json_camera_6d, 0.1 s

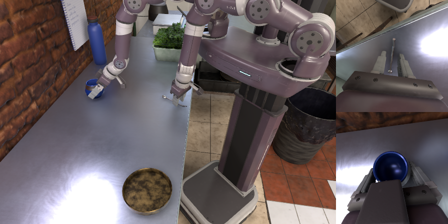R -367 -111 1129, -69 55 48, 4 -63 78, 94. L 50 -55 1090, -11 58 81, -68 54 -48, 34. Camera 667, 1 -78 -63
{"right": {"position": [-0.367, -0.111, 1.129], "rotation": [-0.725, -0.552, -0.411, 0.037, -0.628, 0.777], "gripper": 0.094}, "left": {"position": [0.050, -0.055, 1.090], "rotation": [0.721, 0.606, -0.337, -0.684, 0.544, -0.485], "gripper": 0.034}}

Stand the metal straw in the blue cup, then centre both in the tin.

{"right": {"position": [-0.366, -0.111, 1.129], "rotation": [-0.725, -0.552, -0.411, 0.038, -0.628, 0.778], "gripper": 0.094}, "left": {"position": [0.050, -0.055, 1.090], "rotation": [0.721, 0.606, -0.337, -0.685, 0.544, -0.485], "gripper": 0.034}}
